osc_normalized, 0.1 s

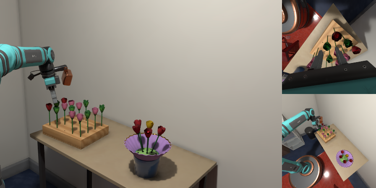R 620 144 205, 10 -16 -98, 77 64 -3, 39. Base. Camera -539 -761 735, 88 34 -32, 38 -93 6

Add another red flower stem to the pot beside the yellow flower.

[0.007, 0.039, -0.003, 0.006, -0.004, -0.006, 0.28, 0.000, 0.000, 0.000]
